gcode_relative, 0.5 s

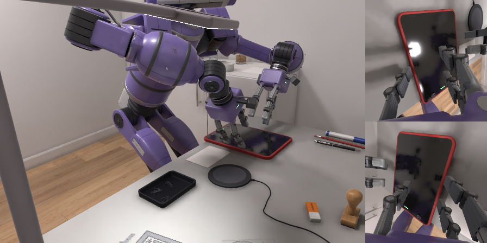R 478 -171 69, 0 56 -83, 0 -83 -56, 64. L 475 0 67, 0 -57 -82, 1 -82 57, 64. Camera 953 -968 466, -62 70 -36, 76 65 -4

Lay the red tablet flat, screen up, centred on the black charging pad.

T1 G91 G1 X0.3 Y0.8 Z-11.9
T2 G91 G1 X1.2 Y-1.4 Z-11.3
